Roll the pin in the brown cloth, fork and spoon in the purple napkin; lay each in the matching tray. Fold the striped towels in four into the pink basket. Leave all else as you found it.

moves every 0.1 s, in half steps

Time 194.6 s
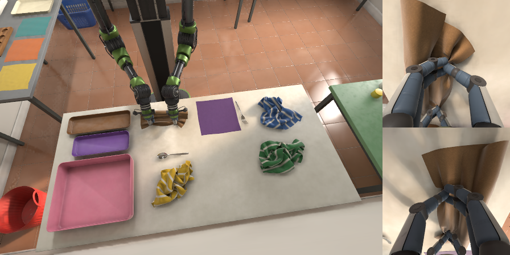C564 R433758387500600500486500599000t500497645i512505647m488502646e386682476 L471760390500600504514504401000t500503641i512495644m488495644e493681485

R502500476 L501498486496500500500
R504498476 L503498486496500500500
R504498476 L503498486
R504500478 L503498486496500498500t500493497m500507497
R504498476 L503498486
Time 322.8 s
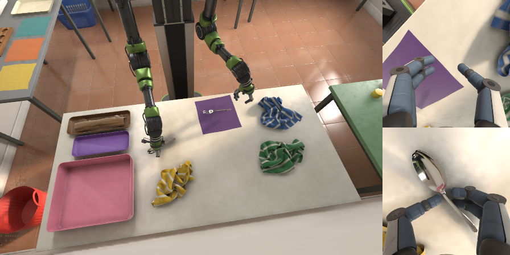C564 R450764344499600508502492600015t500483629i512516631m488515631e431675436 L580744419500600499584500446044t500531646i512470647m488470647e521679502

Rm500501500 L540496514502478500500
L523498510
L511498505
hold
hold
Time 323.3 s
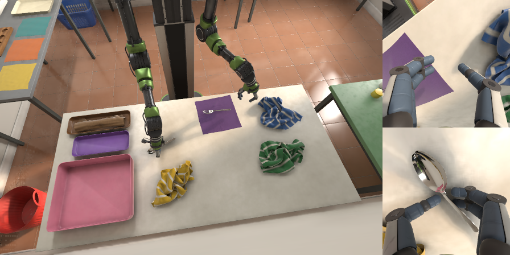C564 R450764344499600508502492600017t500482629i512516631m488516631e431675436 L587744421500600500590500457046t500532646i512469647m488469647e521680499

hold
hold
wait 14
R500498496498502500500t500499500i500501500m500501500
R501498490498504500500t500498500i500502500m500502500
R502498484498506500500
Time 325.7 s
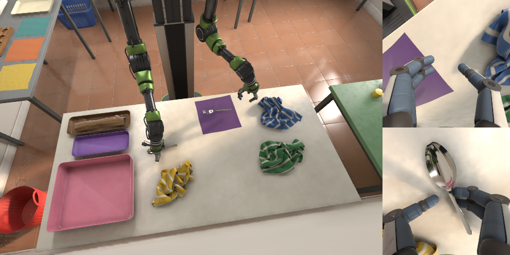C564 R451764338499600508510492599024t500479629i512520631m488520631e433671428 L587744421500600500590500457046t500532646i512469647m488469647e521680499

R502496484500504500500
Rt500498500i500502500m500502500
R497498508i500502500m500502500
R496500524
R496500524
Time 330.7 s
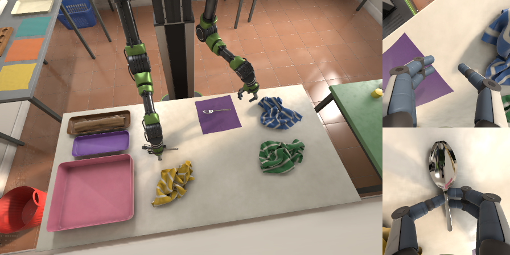C564 R451763340496598519490480598003t500490628i512510630m488510630e434669423 L586744421500600500590500457046t500532646i512469647m488469647e521680499

R507488507498500500500i500498499
R520482514496500500500
R541480530
R563484544496500500500
R582488554
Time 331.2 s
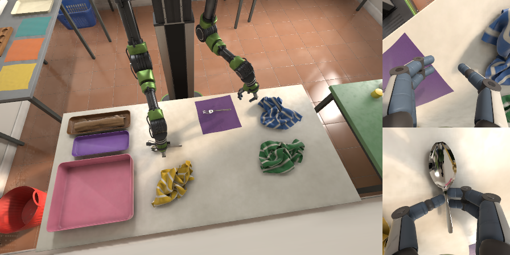C564 R458761345495598517490482598003t500490628i512510630m488510630e435672429 L586744421500600500590500457046t500532646i512469647m488469647e521680499

R593492561498500498500
R597494561498500498500
R597498561
R598498558498500500500
R598498556498498500500
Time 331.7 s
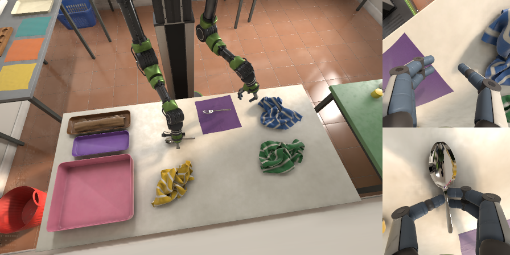C564 R477760356495599516490484598003t500490628i512510630m488510630e440674437 L587744421500600500590500457046t500532646i512469647m488469647e521680499

R598498556
R598498554498498498500
R598498554
R598498556
R596496557498500498500
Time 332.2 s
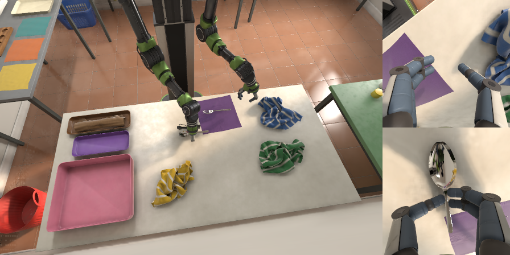C564 R500760369496599514489485598003t500490628i512510630m488510630e447673440 L587744421500600500590500457046t500532646i512469647m488469647e521680499

R594498559
R597498561
R597498563
R599496562498498498500
R601496564
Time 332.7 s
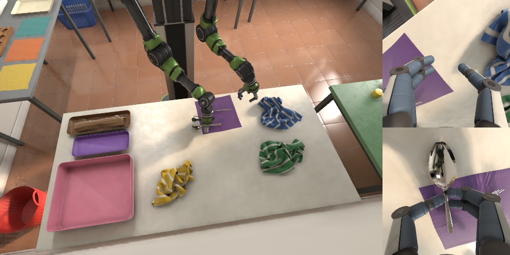C564 R521760381496599513488487598003t500490628i512510630m488510630e457670441 L587744421500600500590500457046t500532646i512469647m488469647e521680499

R595496569 L498498502
R588498572
R570498579498500498500
R553498585496500498500
R532498595496500498500
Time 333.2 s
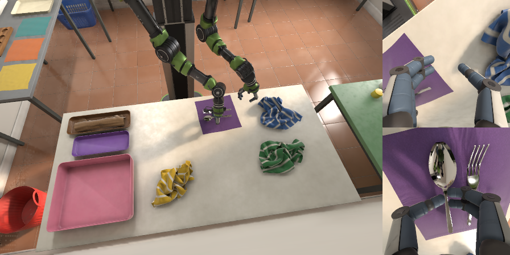C564 R538760397496599511488489599003t500490628i512510630m488510630e468666445 L587744421500600500590500457046t500532646i512469647m488469647e521680499

R516500597
R502508580498500500500
R497516555
R497514528
hold
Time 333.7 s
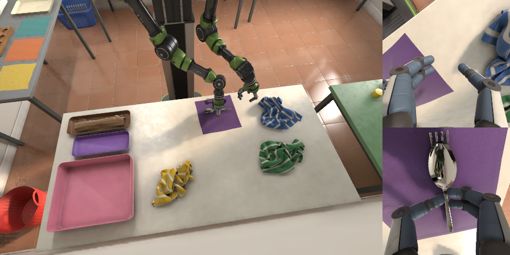C564 R539762410496600509488490599003t500490628i512510630m488510630e466669452 L587744422500600500590500457046t500532646i512469647m488469647e521680499

hold
hold
hold
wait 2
R496500500
hold
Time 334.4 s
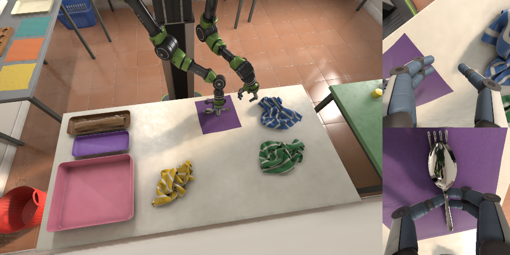C564 R539762410496599509488490599003t500490628i512510630m488510630e465669452 L587744422500600500590500457046t500532646i512469647m488469647e521680499

hold
hold
Rm500499500
Rt500501500i500499500
Rt500499500i500501500m500501500
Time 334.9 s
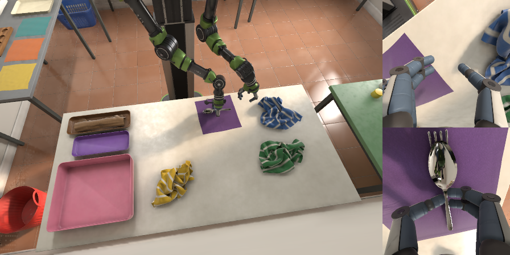C564 R538762410496599509488490599003t500490628i512510630m488511630e465670452 L587744422500600500590500457046t500532646i512469647m488469647e521680499

R498498502500498498500
Rt500498500i500502500m500502500
Rt500499500i500501500m500500499
Rt500495500i500505500m500504500
Ri500504500
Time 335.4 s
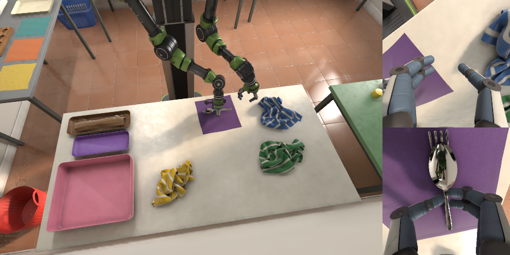C564 R538762410497600509487490599007t500487629i512512630m488512630e465670452 L587744422500600500590500457046t500532646i512469647m488469647e521680499

R498498500498500500500t500494501i500506501m500506501
hold
R498496502496500500500t500495500i500505500m500505500
R498496502496500498500t500496500i500504500m500504500
R498490502t500496500i500504500m500504500
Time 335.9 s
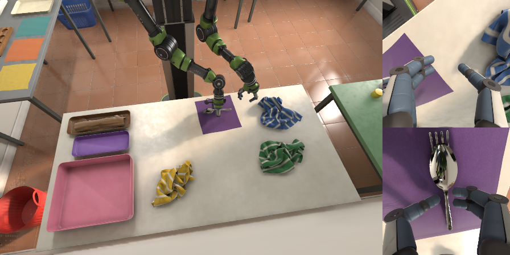C564 R538762410497600508487492599021t500481629i512518631m488518630e464670453 L587744422500600500590500457046t500532646i512469647m488469647e521680499

R496484502496500498500t500496500i500504500m500504500
R498474502496500498500
R496470502494500499500t500498500
R496470500
R496476500496500498500
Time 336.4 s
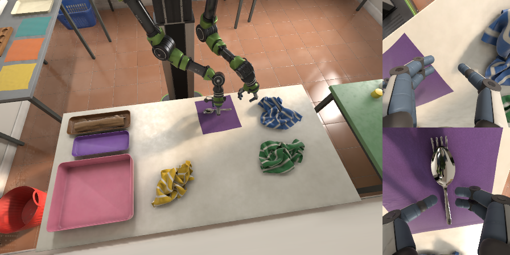C564 R538757410498600504487495599030t500476629i512523631m488523630e461672455 L587744422500600500590500457046t500532646i512469647m488469647e521680499

R498484500
hold
hold
hold
R492494503 L486498499500506500500
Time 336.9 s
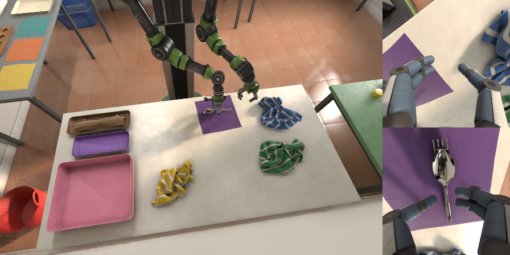C564 R538755410498600504487496599030t500476629i512523631m488523630e460673455 L587744421500600500590500457046t500532646i512469647m488469647e521680499

R484488502498500498500 L470498497500512500500
R472480503 L445498493500522498500
R460476502496500498500 L425498491500530498500t500501500i500499500m500499500
R448472501496500498500 L409498491500538500500
R440472500496500498500 L400498490500540500500
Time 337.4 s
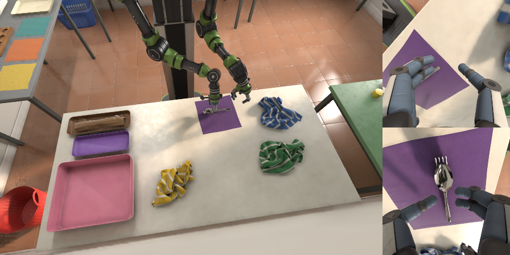C564 R532752410499600502487498599030t500476629i512523631m488523630e452676458 L576744420501600500582500443047t500532646i512469647m488469647e521678506

R432474499 L398498488498540500500
R425478497498500498500 L396500486498540500500
R419484496 L394500487498540502500
R415488496 L392500487500540502500
R407490495 L392500487500540502500
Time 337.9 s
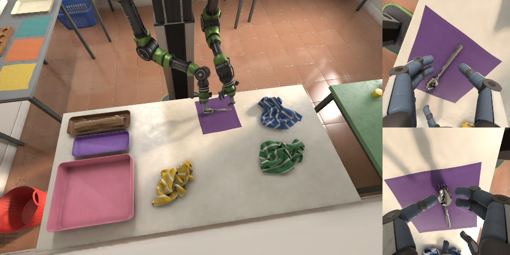C564 R517747409501600500487500599030t500476629i512523631m488523630e437680463 L554744417501600500562499421047t500533646i512468647m488469647e526676515

R401490494 L392500487500540500500t500501500i500499500m500499500
R391490493 L392502485500538500500
R383492492 L390502485500536502500
R374494490 L388502483500536502500
R368494489 L388502485500536502500i500499500
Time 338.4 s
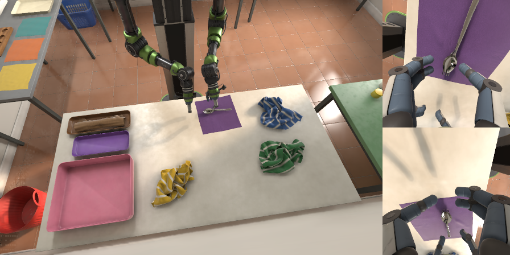C564 R491746407501600500487500599030t500476629i512523631m488523630e420682472 L529744413501600500535500406049t500533646i512468647m488468647e537677514

R364496490 L392504485500536502500
R368496489 L398504484500532502500
R389498491 L414502488500526502500
R415498492 L435502492500520502500
R449500495 L463500496
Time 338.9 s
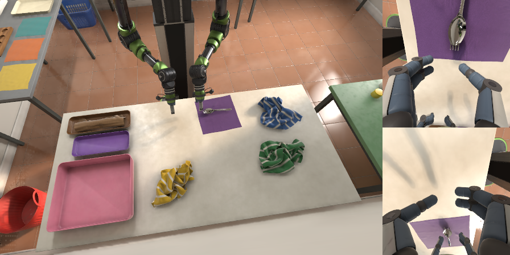C564 R467745405501600500487500599030t500476629i512523631m488523630e408679485 L510745411501600500515500401049t500533646i512467646m488468647e542678506

R476500498 L484500498
hold
hold
hold
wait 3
R502500502
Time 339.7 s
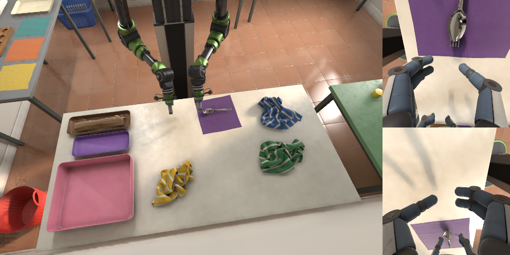C564 R466745405501600500487500599030t500476629i512523631m488523630e408679487 L509745410500600500514500401049t500533646i512467646m488468647e542679505

hold
hold
hold
Rt500500501m500500501
Rt500494506i500506506m500506506
Rt500478515i500521515m500521515
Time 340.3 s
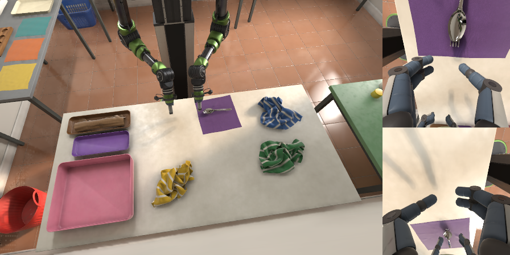C564 R466745405501600500487500599036t500473633i512526634m488526634e408679487 L509745410500600500514500401049t500533646i512467646m488468647e542679505

Rt500460516i500539516m500539516
Rt500459511i500544510m500544510
hold
hold
Rt500493498i500505499
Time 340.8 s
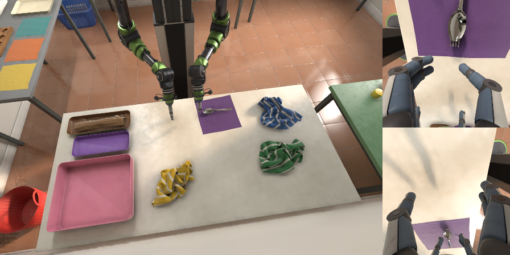C564 R466745405501600500487500599126t500429647i512573647m488573647e408679487 L509745410500600500514500401049t500533646i512467646m488468647e542679505

Rt500496499
B500501500
B498507500
B496518500
B493532501
